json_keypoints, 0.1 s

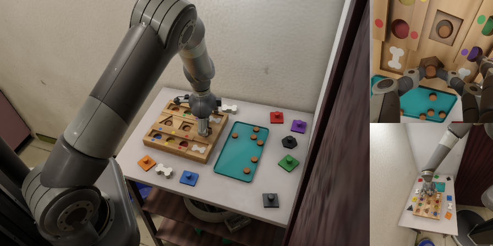R 489 339 62, 0 0 -100, 52 85 0, 19, tips 0 -23 176, 30 95 177, 0 19 177, -30 95 176. Base. Camera 234 -392 914, 16 67 -72, 93 -36 -12
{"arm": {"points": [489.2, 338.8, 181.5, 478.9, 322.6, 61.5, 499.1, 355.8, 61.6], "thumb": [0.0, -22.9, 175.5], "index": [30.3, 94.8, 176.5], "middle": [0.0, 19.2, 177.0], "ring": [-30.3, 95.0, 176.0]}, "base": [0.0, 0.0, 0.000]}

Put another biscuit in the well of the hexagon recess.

{"arm": {"points": [489.2, 338.9, 181.6, 478.2, 321.5, 61.5, 499.8, 357.0, 61.6], "thumb": [0.0, -24.9, 175.5], "index": [30.3, 94.6, 176.6], "middle": [0.0, 21.2, 177.0], "ring": [-30.3, 96.1, 175.8]}, "base": [-0.1, 0.0, 0.000]}
